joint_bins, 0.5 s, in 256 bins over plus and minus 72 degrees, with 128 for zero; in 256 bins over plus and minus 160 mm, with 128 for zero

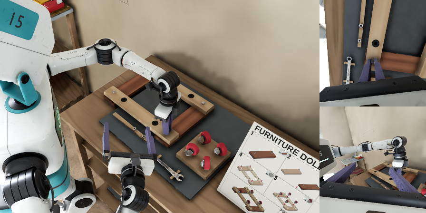R joints 11 57 -8 133 -55 47 -33, 353 -68 255, 15 99 -7, 94 -16 -29, 128. L joints 89 11 -87 71 -92 92 -166, 529 34 69, 0 -1 -100, 70 71 -1, 12. Torso joints 297. Base. Camera 247 -741 1076, 21 65 -73, 95 -30 1

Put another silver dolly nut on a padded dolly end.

128 128 128 128 128 128 128 255 128 128 128 128 128 128 128 54 128 128 128 128
